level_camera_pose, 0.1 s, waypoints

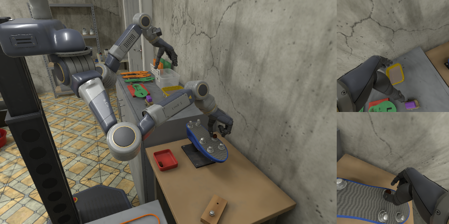R 207 450 655, 0 100 0, 99 0 14, 19, tips 24 22 125, 15 67 125, 7 43 74, -10 40 66, -21 39 60. L -11 246 984, 0 100 0, -86 0 -52, 96, tips 15 12 123, 21 -106 124, 4 -106 125, -13 -107 122, -28 -104 102. Base. Camera 608, 0 47 89, 100 0 0
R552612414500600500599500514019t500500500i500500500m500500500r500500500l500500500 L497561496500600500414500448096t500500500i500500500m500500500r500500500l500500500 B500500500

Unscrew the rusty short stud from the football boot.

R549613414500600500600500504013t490505499i500499500 B500500499
